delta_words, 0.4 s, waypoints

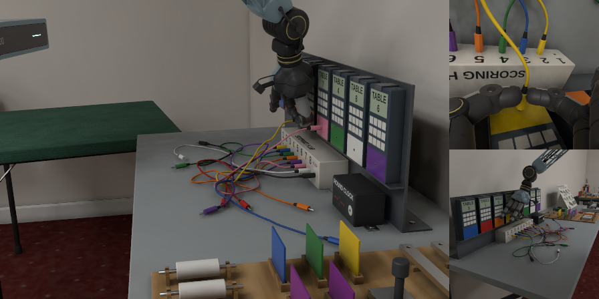R 183 302 1341, 16 92 36, -28 -31 91, 3, tips 0 -15 156, 30 102 174, 0 12 159, -30 103 174. Base. Camera 411, -1 27 96, 100 3 0

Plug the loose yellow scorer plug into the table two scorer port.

R right 4 up 5 away 5 ccw 1 close 3t500516489i500506496m500473481r500505497
